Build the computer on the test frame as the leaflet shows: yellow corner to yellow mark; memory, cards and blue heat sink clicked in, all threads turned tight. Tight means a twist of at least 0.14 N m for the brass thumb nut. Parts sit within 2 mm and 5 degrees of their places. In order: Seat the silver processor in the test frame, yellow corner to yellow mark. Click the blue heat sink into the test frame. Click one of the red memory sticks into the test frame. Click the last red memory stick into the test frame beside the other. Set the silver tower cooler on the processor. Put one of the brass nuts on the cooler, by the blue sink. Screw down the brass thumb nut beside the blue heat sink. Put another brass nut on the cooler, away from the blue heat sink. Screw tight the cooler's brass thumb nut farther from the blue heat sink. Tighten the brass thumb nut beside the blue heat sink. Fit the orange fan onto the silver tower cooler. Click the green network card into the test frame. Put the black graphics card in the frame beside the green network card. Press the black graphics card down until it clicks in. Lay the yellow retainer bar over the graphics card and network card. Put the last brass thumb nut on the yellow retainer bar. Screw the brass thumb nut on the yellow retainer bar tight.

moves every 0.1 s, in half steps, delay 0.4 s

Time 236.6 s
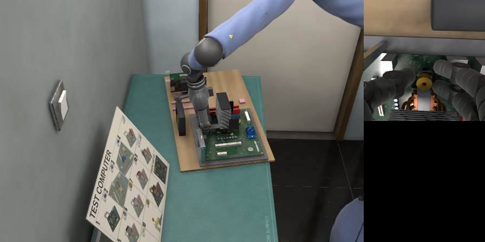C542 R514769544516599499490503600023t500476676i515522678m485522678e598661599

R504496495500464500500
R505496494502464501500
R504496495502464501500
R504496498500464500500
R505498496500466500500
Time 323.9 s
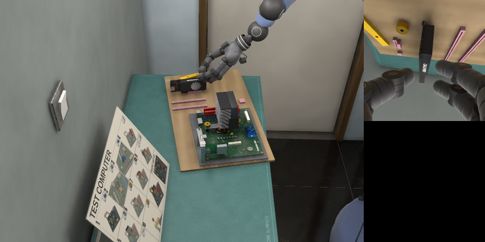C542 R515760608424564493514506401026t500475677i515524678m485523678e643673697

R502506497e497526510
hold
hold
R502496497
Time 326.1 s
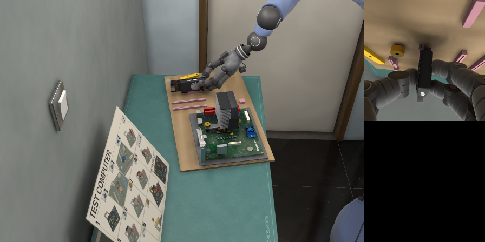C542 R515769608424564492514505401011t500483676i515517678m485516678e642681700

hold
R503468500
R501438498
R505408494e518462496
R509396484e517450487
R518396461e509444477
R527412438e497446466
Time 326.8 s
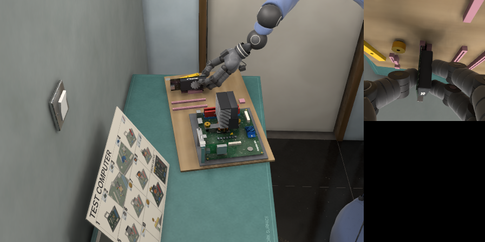C542 R515763608424564492514505401011t500483676i515517678m485516678e643679700

R537432418e486446455
R542448407e479448448
R547460401e473448441
R547466401e474448437
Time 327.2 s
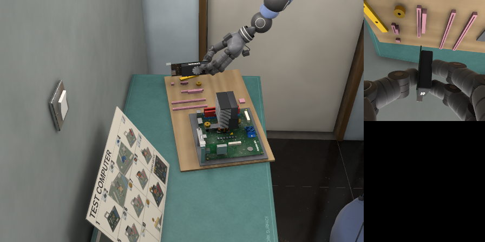C542 R519743601424564492514505401011t500483676i515517678m485516678e645667695

R548468399e475448432
R550468400498500499500e477450429
R548466399e478450425
R547466401e481450420
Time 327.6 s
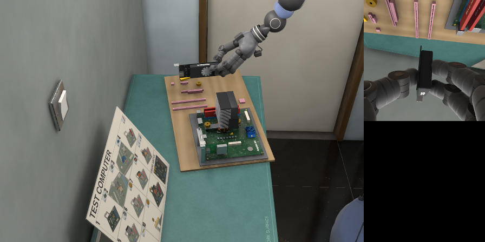C542 R528734581423564492514505401011t500483676i515517678m485516678e640654682

R548466399e484452417
R548466399e486452413
R547466401500502500500e488452410
R547472401e489458409
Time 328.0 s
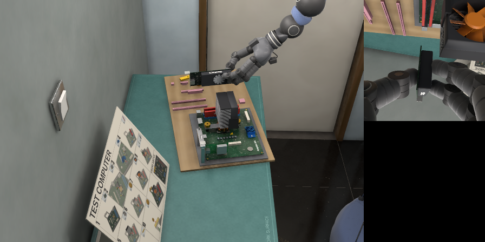C542 R538728560424564492514504401011t500483676i515517678m485516678e636642665

R542498404499500502500e482472408
R532530415e470488412
R514568439e454514430
R499594467e442538451
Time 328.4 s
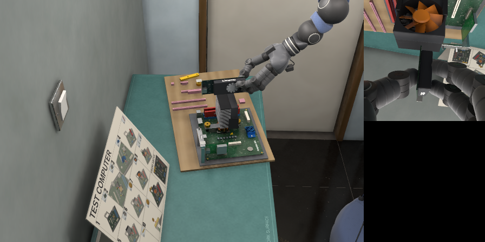C542 R547723542424564493513504401011t500483676i515517678m485516678e634633650

R489608487e439552468
R488606496e440556474
R490594497e446554479
R492578497e456548483
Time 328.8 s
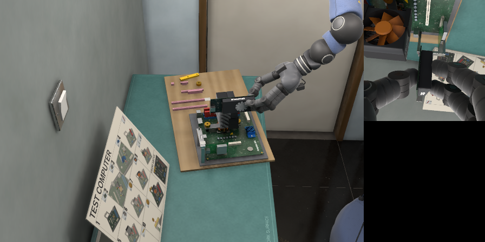C542 R551735526424564493513504401011t500483676i515517678m485516678e625632628

R494558498
R496536499
R498516499
hold
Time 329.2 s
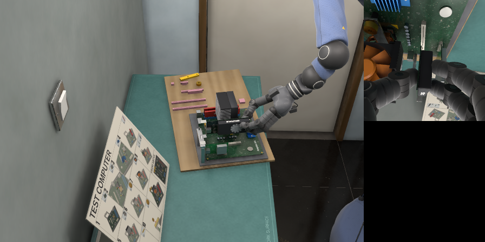C542 R548756525424564492513504401011t500483676i515517678m485516678e614642622

hold
hold
R498502499499498502500
R496508499498496503500
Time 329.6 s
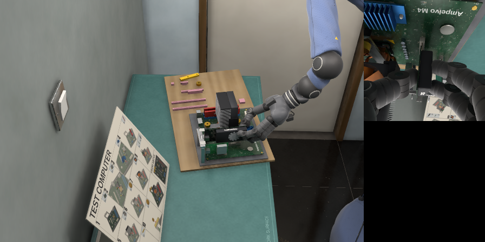C542 R547762525424564492513503401011t500483676i515517678m485516678e611646622

R496506499
R498500499499498502500
hold
hold
hold
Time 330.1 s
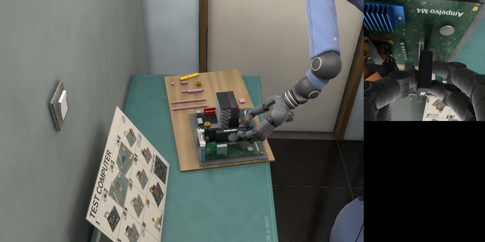C542 R547763525423563491514503401011t500483676i515517678m485516678e610647623

hold
hold
R502498497t500534481m500471485
hold
hold
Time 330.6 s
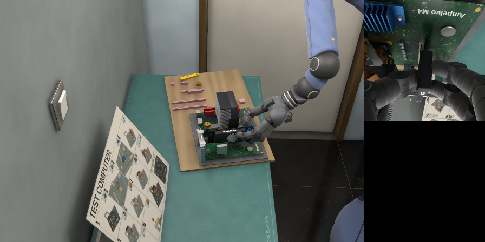C542 R546763525423563490515502401011t500483676i515517678m485516678e610648624

hold
R501498498500500500500
hold
R501502498
R502506497
R502506497
R503504500
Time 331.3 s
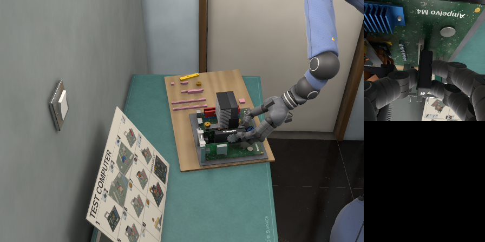C542 R546763525423563490515502401011t500483676i515517678m485516678e610648624

R503502500
hold
hold
hold
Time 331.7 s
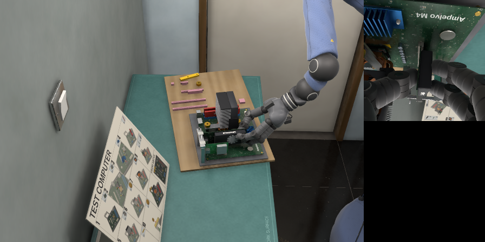C542 R546765525423563490515502401011t500483676i515517678m485516678e609649624

hold
R501498498500500500500t500523489i500480492m500480491
Rt500506498i500495498m500495498
Rt500499500i500501500m500501500
Rt500498500i500502500m500502500
Rt500497500i500503500m500503500
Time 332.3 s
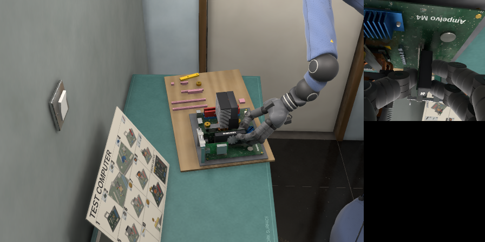C542 R546765525423563490515502401011t500483676i515517678m485516678e609650624

Rt500497500
Ri500502500
R502498497t500500499
Rt500501500
hold
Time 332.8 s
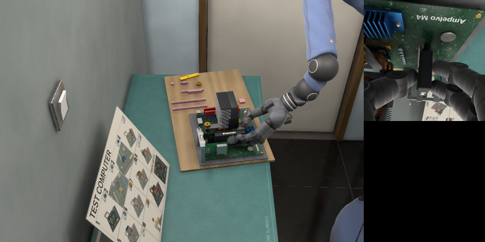C542 R546765525423563489515502401018t500479676i515520678m485519678e609650624

hold
hold
R505474496501500498500e513486507
R506450492503502492500t500490500i500509500m500510500e524470508
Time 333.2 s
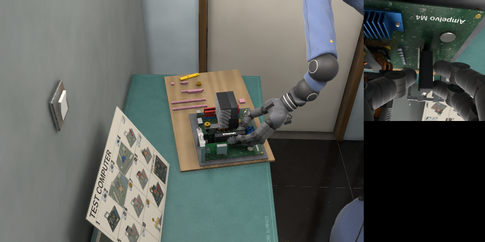C542 R546765525423563489515502401020t500479676i515521678m485520678e609650624

R493440475509504474500t500482500i500517500m500518500e522468494
R476448458517506456500t500483500
R461464448521506444500
R460484446520506441500
R466496455517506446500e478510393
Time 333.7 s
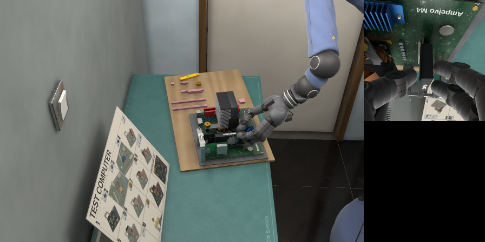C542 R546761525425565490515502401023t500477676i515523678m485522678e612646624

R475502467516506454500e497492382
R485500477512504467500e505490397
R490498483508504479500e504496426
R496500492503502490500e500502463
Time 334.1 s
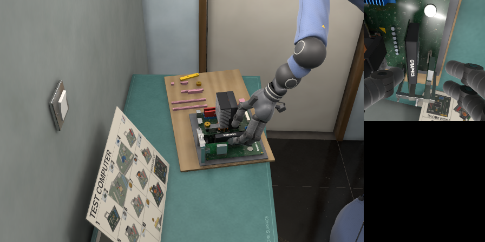C542 R539754514459591505513511402055t500460676i515538678m485538678e609644605

hold
hold
hold
R500512503
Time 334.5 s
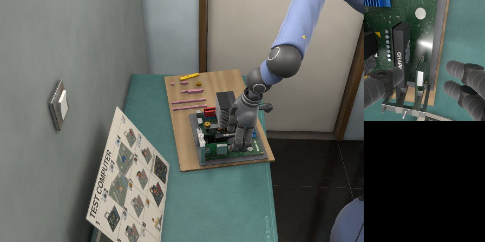C542 R536755511480597513513516402056t500460676i515538678m485538678e611642589

R500524507
R501524506
R502512501
R502506501
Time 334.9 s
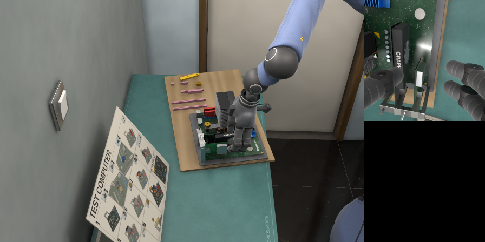C542 R536755510481597513514515402056t500460676i515538678m485538678e610643589

R502506504t500499501
hold
hold
hold
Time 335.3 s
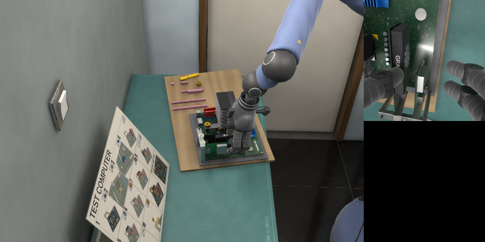C542 R536759512481597513513516402055t500461676i515538678m485538678e609644590

R500508503
R499508504t500499501
R500510503
R501514498497500500500
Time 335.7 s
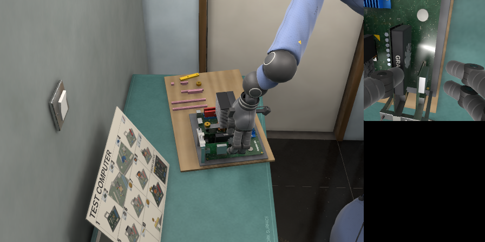C542 R536759512480597514513517402055t500461676i515538678m485538678e609644590

R501518496t500499501
R501520496t500500501
R501522496
R501524496t500503501
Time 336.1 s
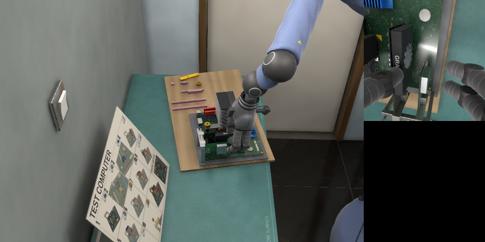C542 R536759513480597514513517402056t500460676i515538678m485538678e609644590

R501526496t500506501
R501530496t500508501
R501532496t500510501
R501534496t500512500
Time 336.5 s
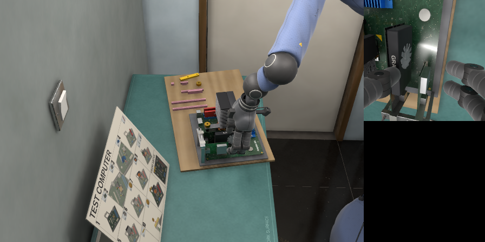C542 R536760513480597516513519403061t500454677i515538678m485538678e609644587

Rt500515500
Rt500517499
Rt500519499
Rt500520499
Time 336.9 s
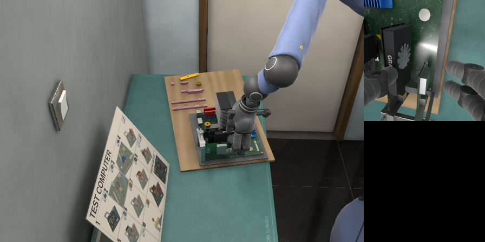C542 R536760512479596518513521403065t500451678i515538678m485538678e609645585

R501530496t500522498
Rt500523498
Rt500524497
Rt500524497
Rt500525497
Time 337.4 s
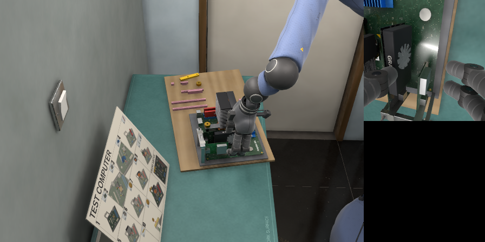C542 R536760513479596519513522403064t500452677i515538678m485538678e609645584

R503532492t500525497
R505532486t500525497
R504532484485498497500t500526496
Rt500527496
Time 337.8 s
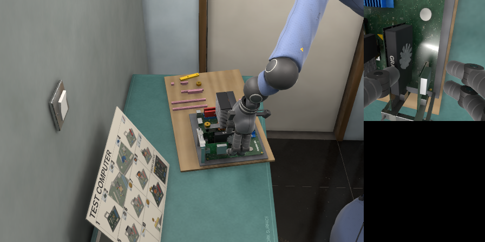C542 R536760513479596520513522403061t500455677i515538678m485538678e609645584

Rt500528496
Rt500529495
hold
Rt500529495
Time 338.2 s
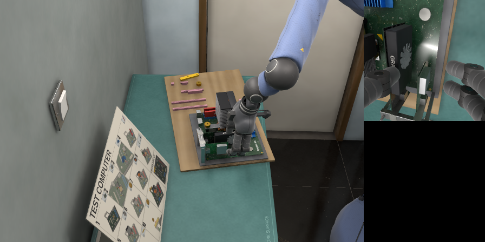C542 R536760512479596520513523403061t500455677i515538678m485538678e609645583

Rt500529494
R503534490
R504538488t500530494
R504540488
Rt500530494
